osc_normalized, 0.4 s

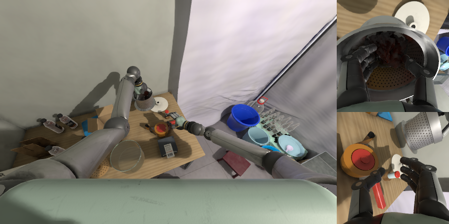R 559 -2 152, 55 72 -41, 61 -1 79, 34, tips 0 -27 145, 23 25 146, 0 25 147, -23 25 147. L 712 176 211, 6 -12 -99, 42 -90 13, 62, tips 0 30 147, 23 -44 148, 0 -50 146, -23 -44 148. Base. Head 0 54. Camera 129 -1 849, 58 0 -82, 0 -100 0

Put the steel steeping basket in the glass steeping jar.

[0.001, 0.002, 0.000, 0.000, 0.000, 0.000, 0.46, 0.000, 0.000, 0.000, 0.000, 0.000, 0.000, 0.000, 0.000, 0.000, 0.000, 0.000, 0.000, 0.000, 0.000, 0.000, 0.000, 0.000, 0.000, -0.75, 0.000, 0.000, 0.000, 0.000, 0.000, 0.000, 0.000, 0.000, 0.000, 0.000, 0.012, 0.002, -0.007, -0.014, 0.007, 0.000, 0.000]
